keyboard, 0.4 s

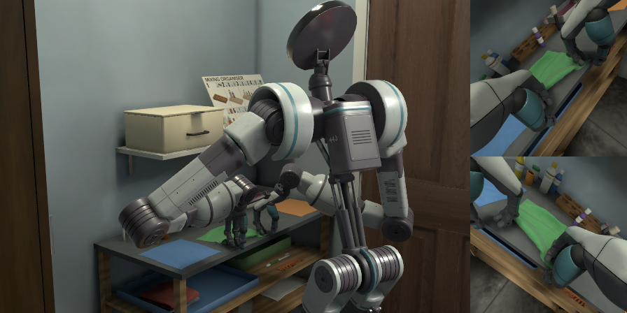R 130 695 2044, 10 99 -6, -84 12 53, 24, tips 21 36 153, 30 79 155, 6 81 154. L 14 696 1905, 10 99 -8, 45 -12 -88, 24, tips 21 -36 153, 30 -80 154, 6 -80 154. Base. Camera 718, 0 19 98, 100 0 0

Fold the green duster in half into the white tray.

R> a3 r11 w3 L> a4 r9 w6 k2 l2
